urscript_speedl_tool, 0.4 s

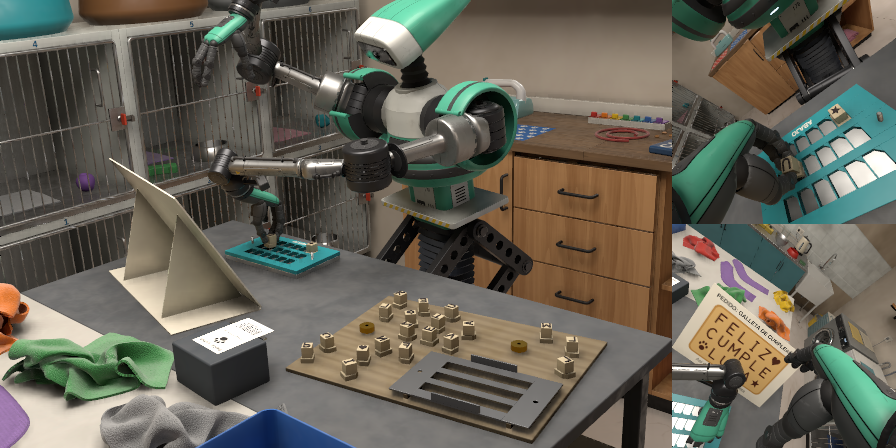R -255 242 1794, 0 100 0, -83 0 -56, 96, tips 15 -12 123, 21 106 124, 4 106 125, -13 107 122, -28 104 102. L -196 615 1789, -1 100 3, -65 2 -76, 11, tips 16 -34 124, 24 -63 125, 6 -57 125, -10 -43 56, -22 -41 51. Base. Camera 667, -2 32 95, 100 6 0

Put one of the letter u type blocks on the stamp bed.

speedl(in_tool([0.000, 0.000, 0.000, 0.00, 0.00, 0.00]), a=5) # right
rq_move(0) # right
set_thumb([0.000, 0.000, 0.000]) # right
set_index([0.000, 0.000, 0.000]) # right
set_middle([0.000, 0.000, 0.000]) # right
set_ring([0.000, 0.000, 0.000]) # right
set_little([0.000, 0.000, 0.000]) # right
speedl(in_tool([0.000, 0.000, -0.043, 0.00, 0.00, 0.00]), a=5) # left
rq_move(255) # left
set_thumb([0.000, 0.000, 0.000]) # left
set_index([0.000, 0.000, 0.000]) # left
set_middle([0.000, 0.000, 0.000]) # left
set_ring([0.000, 0.000, 0.000]) # left
set_little([0.000, 0.000, 0.000]) # left
set_base([0.000, 0.000, 0.000])
